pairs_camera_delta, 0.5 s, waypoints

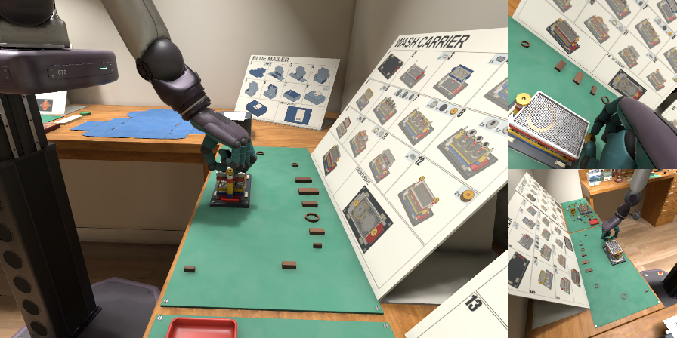R -47 11 571, -2 92 39, 100 5 -6, 4, tips 18 33 106, 18 60 108, 6 44 72, -10 40 64, -22 40 58. Base. Camera 1186, 3 -92 -39

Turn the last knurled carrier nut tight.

position x=+0 y=+0 z=+1 grip=+1 thumb thumb_x=-12 thumb_y=+0 thumb_z=+0 index index_x=+11 index_y=+0 index_z=+0 middle middle_x=+0 middle_y=+0 middle_z=+0 ring ring_x=+0 ring_y=+0 ring_z=-1 little little_x=+0 little_y=+0 little_z=+0 | base forward=+0 left=+0 turn_left=+0.0
